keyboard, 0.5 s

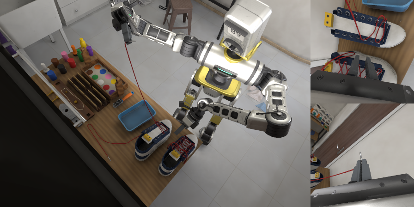R -70 477 516, 18 2 -98, -42 -90 -10, 3. L 166 933 357, -51 79 -35, 53 60 60, 18. Base. Camera 1859, 5 87 49, 100 -5 0

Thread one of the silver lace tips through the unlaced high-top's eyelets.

R> a19 r59 w16 k3 j3 x3
